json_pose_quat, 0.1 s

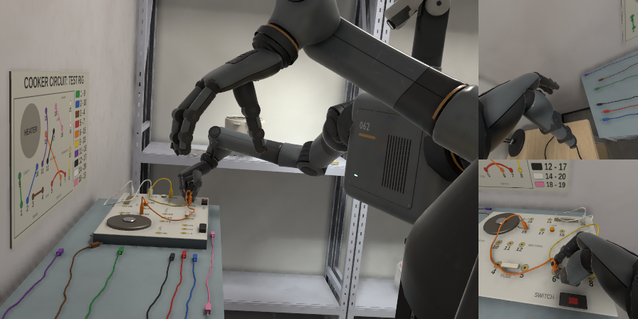R 330 -692 55, 14 55 -83, 86 -48 -17, 0, tips 9 39 121, 24 53 125, 6 45 63, -14 43 56. L 545 186 372, 0 0 -100, -100 0 0, 96, tips 17 13 122, 29 -106 123, 6 -107 125, -18 -107 121. Base. Camera 768 811 468, -37 -91 -17, -93 36 8
{"right": {"position": [0.330, -0.692, 0.055], "rotation": [0.215, -0.836, -0.463, -0.202], "gripper": 0.000, "thumb": [0.009, 0.039, 0.121], "index": [0.024, 0.053, 0.125], "middle": [0.006, 0.045, 0.063], "ring": [-0.014, 0.043, 0.056]}, "left": {"position": [0.545, 0.186, 0.372], "rotation": [0.000, 0.707, -0.707, 0.001], "gripper": 0.096, "thumb": [0.017, 0.013, 0.122], "index": [0.029, -0.106, 0.123], "middle": [0.006, -0.107, 0.125], "ring": [-0.018, -0.107, 0.121]}, "base": [0.000, 0.000, 0.000]}

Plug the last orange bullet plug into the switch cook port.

{"right": {"position": [0.330, -0.692, 0.042], "rotation": [0.218, -0.836, -0.462, -0.200], "thumb": [0.020, 0.063, 0.111], "index": [0.022, 0.026, 0.110], "ring": [-0.013, 0.043, 0.056]}, "left": {"position": [0.547, 0.184, 0.372], "rotation": [0.000, 0.707, -0.707, 0.000]}}
